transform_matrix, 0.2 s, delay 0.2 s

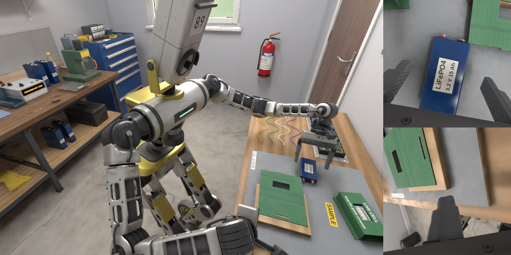R 434 -105 82, -3 69 -73, 25 -70 -67, 0. L 509 283 70, 10 -39 -91, -97 -25 0, 97. Base. Camera 508 -459 646, -52 64 -56, 79 62 -2
right matrix: 0.968 0.249 -0.026 0.434 0.199 -0.700 0.685 -0.105 0.152 -0.669 -0.728 0.082; gripper: 0.000
left matrix: 0.225 -0.969 0.101 0.509 -0.886 -0.246 -0.394 0.283 0.407 -0.001 -0.914 0.070; gripper: 0.097
base: 0.000 0.000 0.000

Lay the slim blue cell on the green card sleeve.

right matrix: 0.968 0.248 -0.026 0.434 0.198 -0.700 0.686 -0.105 0.152 -0.669 -0.727 0.082
left matrix: 0.218 -0.971 0.096 0.509 -0.887 -0.239 -0.395 0.284 0.407 0.001 -0.914 0.034
